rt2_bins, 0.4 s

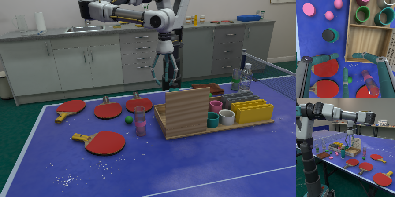R 406 -347 178, 1 0 -100, 71 -71 0, 47, tips 0 -30 200, 26 15 200, -26 15 200. Base. Camera 1212 -918 576, -78 45 -44, 52 85 -4

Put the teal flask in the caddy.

0 108 174 117 128 128 128 188 128 128 128 128 128 128 128 128 128 128 128 128
